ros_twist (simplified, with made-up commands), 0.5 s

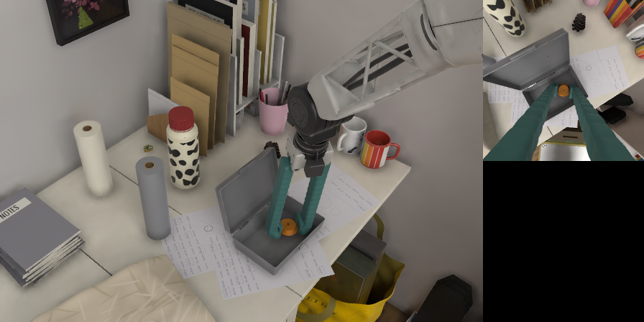R 776 115 31, 18 0 -98, -3 -100 0, 41. Camera 57 437 946, 71 -20 -68, -25 -97 3

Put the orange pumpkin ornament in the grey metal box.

twist: {linear: {x: -0.001, y: -0.001, z: -0.001}, angular: {x: 0.00, y: 0.00, z: 0.00}}
gripper: {position: 0.053}
